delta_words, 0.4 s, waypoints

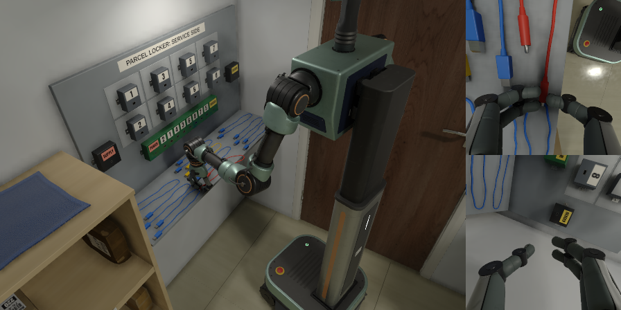R 198 760 1520, -73 21 65, -40 -90 -16, 26, tips 0 -22 145, 12 21 147, -12 21 147. L -194 1024 1051, 0 100 0, 82 0 -57, 7, tips 0 13 130, 12 -12 131, -12 -12 131. Base. Camera 1849, -3 62 78, 100 5 0

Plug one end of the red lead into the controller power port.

R right 0 tipaway 0 open 1t500500500i500500500m500500500 L right 7 up 25 away 9 tipnear 6 tipleft 4 open 18t500509499i500491500m500491499 B500500500
